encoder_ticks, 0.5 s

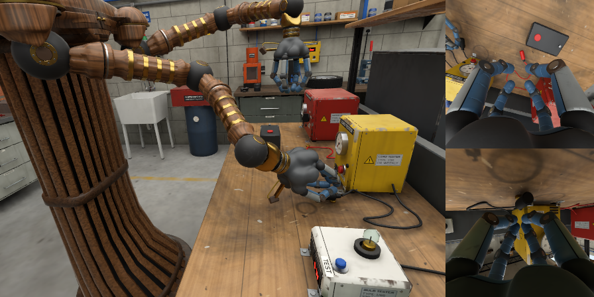R joints -46 80 114 105 -10 -78 -148, 845 -177 74, 80 35 -49, 7 75 66, 9, tips 0 -20 179, 21 -2 179, 9 9 181, -9 -4 181. L joints 37 107 -94 89 109 -82 24, 753 157 298, 2 -7 -100, -89 44 -5, 40, tips 0 30 178, 30 0 179, 0 -30 179, -30 0 179. Torso joints 371. Camera 653 -813 442, -17 91 -38, 98 16 -6
1523,2955,3349,3238,1935,1157,365,9,0,-20,179,21,-2,179,9,9,181,-9,-4,181,2471,3271,973,3059,3287,1112,2318,40,0,30,178,30,0,179,0,-30,179,-30,0,179,371

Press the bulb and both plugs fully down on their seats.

1505,2977,3326,3243,1847,1207,423,41,0,-31,179,31,0,179,1,33,180,-31,0,179,2472,3271,974,3059,3287,1112,2318,40,0,30,178,30,0,179,0,-30,179,-30,0,179,371
